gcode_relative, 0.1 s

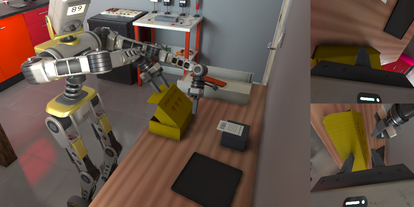R 456 150 206, 64 3 -77, 77 4 64, 50. L 626 166 105, 9 -47 -88, 5 -88 47, 0. Base. Camera 924 -795 841, -39 72 -57, 89 46 -2

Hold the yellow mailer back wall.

T2 G91 G1 X0.0 Y-0.7 Z-0.4
